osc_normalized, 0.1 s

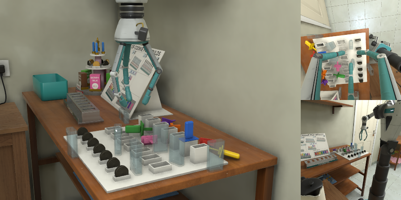R 21 -565 199, 0 0 -100, 8 100 0, 46, tips 0 -29 199, 26 15 200, -26 15 200. Base. Camera -843 -680 419, 97 8 -25, 8 -100 0

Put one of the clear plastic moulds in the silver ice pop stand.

[-0.001, 0.000, -0.122, 0.008, 0.005, 0.029, 0.47, 0.000, 0.000, 0.000, 0.000, 0.000, 0.000, 0.000, 0.000, 0.000, 0.000, 0.000, 0.000]
